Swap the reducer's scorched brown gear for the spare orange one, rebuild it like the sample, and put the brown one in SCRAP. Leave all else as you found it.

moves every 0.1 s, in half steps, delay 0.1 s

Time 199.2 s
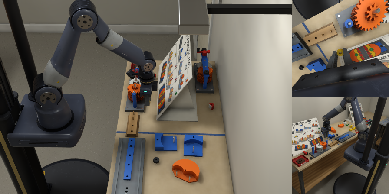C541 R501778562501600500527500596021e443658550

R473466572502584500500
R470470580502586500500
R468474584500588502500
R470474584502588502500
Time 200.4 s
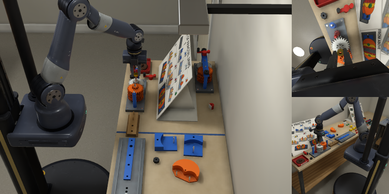C541 R489771600500600500600500493021e436658563

hold
R498504496
R498512494
R498518496
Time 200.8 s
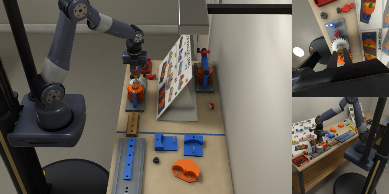C541 R489772599500600500600500493021e436658564

R498522498
R498524498500500500500
R498524498
R500520498
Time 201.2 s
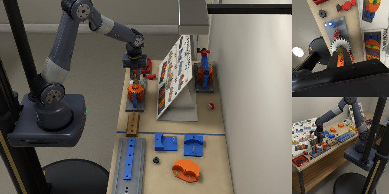C541 R489777599500600500600500493020e438659565

R500512498
R500506498
hold
hold
R500498498
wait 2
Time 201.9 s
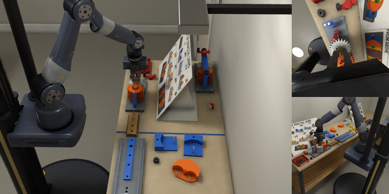C541 R489779599500600500600500493020e439660566

hold
R500500498500500500514
R500500498500500500512
hold
R498498498
R498490498
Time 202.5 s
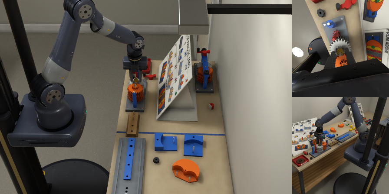C541 R489779599500600500600500493032e440660566

R498470498
R497454490
R498450470
R496464444500500500512
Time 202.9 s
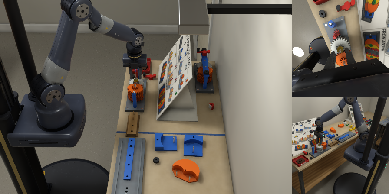C541 R489774599500600500600500493032e437658564

R494488414
R493508394
R492516386
R492516386
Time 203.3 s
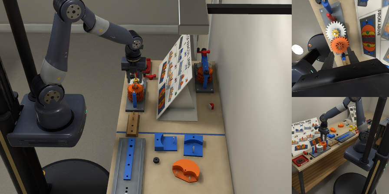C541 R487770582500600501600500493044e432654555

R492516388
R494516388
R494518388
R492516388
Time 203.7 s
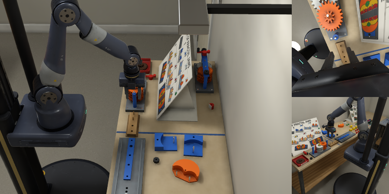C541 R486774558500600501600500493044e431652546

R492516386
R492516388
R494518388498502498500
R494518388
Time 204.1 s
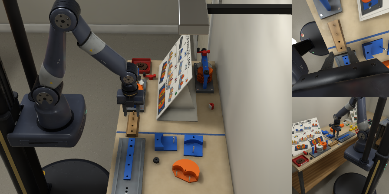C541 R484778534500600501600500493044e432652537

R494516388
R494516388
R494518386
R493524396
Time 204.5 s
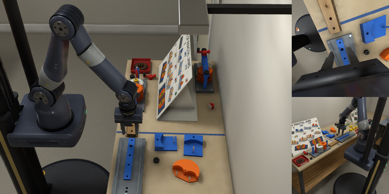C541 R482782507500600501600500492044e436655523

R495538424
R499544454
R501526480
hold
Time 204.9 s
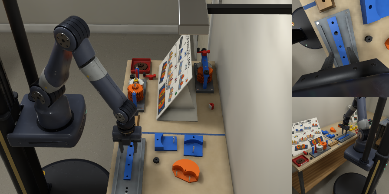C541 R481790493500600501600500492044e442660515

hold
hold
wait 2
R500500502
hold
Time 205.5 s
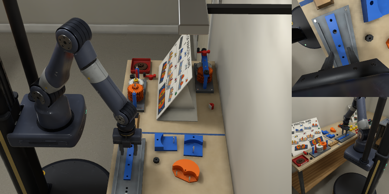C541 R481790493500600500600500492044e442660515

hold
hold
R500520502500500500494
R500538502
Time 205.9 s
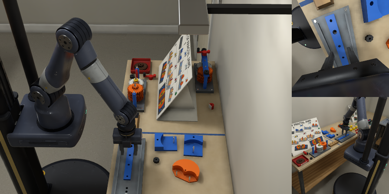C541 R481791494500600500600500492039e443661515

R500538500
R498524500
R498512500
hold
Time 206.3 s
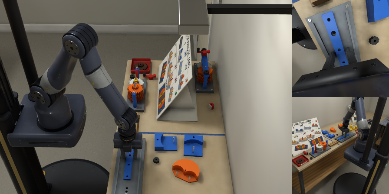C541 R481797494500600500600500492038e447664513

hold
R500498500500500500483
hold
hold
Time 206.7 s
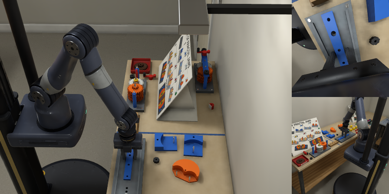C541 R481797494500600500600500492028e447664513

hold
hold
hold
R498490500500500500490
R498476504
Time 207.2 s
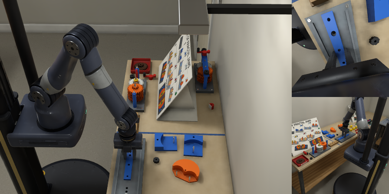C541 R481797494500600500600500492027e447664513

R506458522
R513444545
R521450573
R529462594
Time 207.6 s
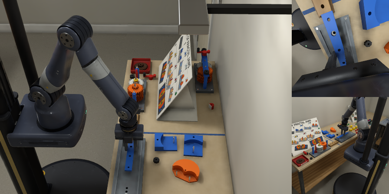C541 R484787503500600500600500492027e441658521

R534470606
R532472608
R530470608
R528470606
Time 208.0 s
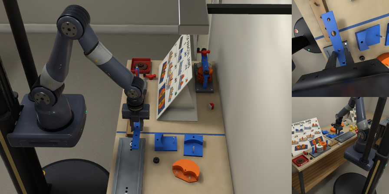C541 R490782522500600499600500492027e440656530

R522470609
R516472607
R508472608
R500470608
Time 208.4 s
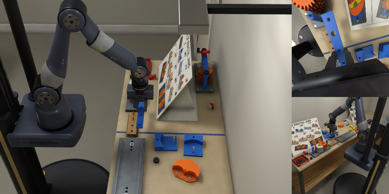C541 R495775545500600499600500492027e438655541

R492470609
R488470609502498502500
R484470609
R481470608
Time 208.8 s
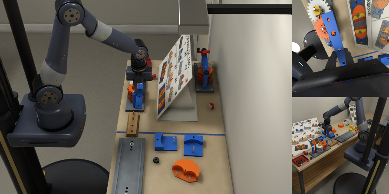C541 R493769569500600499600500493027e434654549

R480472608
R479476606
R484500581
R490524551
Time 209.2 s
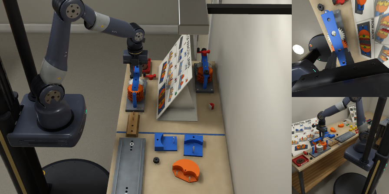C541 R489764592500600499600500493027e432654557

R496530524
R498524506
R500512498
hold
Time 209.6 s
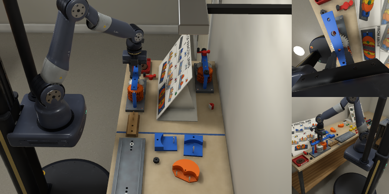C541 R489770597499600500600501493027e435657562

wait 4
R498498496
hold
hold
hold
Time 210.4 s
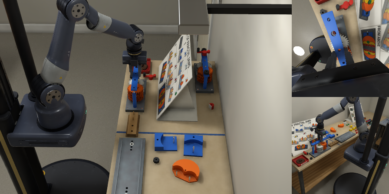C541 R489770597500600500600500493027e435657562

R500502498
R500504498
R498512498
R498520498
R498524498
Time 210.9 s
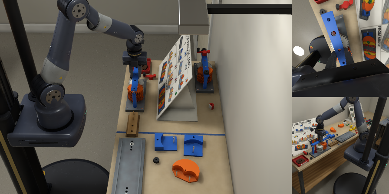C541 R489771597500600500600500493027e435657562

R500524498
R500518498500500498500
R500512498
R500506498
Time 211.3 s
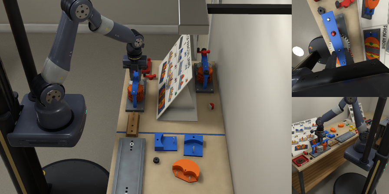C541 R489776597500600500600500493027e438659564

hold
hold
R500500498500500500515
R500500498500500500511
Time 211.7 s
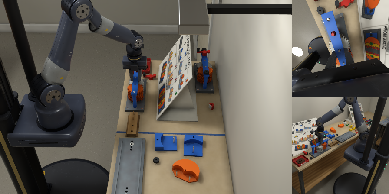C541 R489777597500600500600500493029e438659564

R498500498
hold
R498488498
R500470498
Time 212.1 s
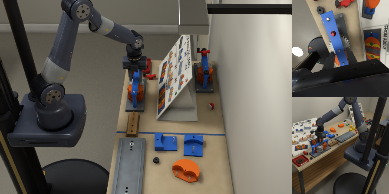C541 R489776597500600500600500493038e438659564

R503458488500494500500
R510456471500486500500
R522470448500476500504
R535496425500464500500
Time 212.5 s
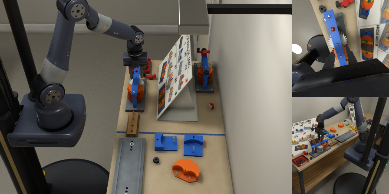C541 R491768591500600500600500503038e434656559

R540516409500456500500
R541520403500452500500
R541520403500452500504
R541520405500452500504
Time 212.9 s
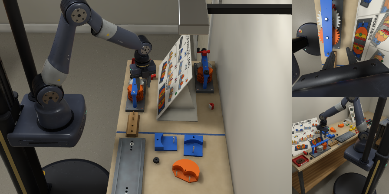C541 R499772573500600500595500532041e439656554

R539518403498454498497
R535518401498454498500
R529520402500452498500
R523520400500452500500
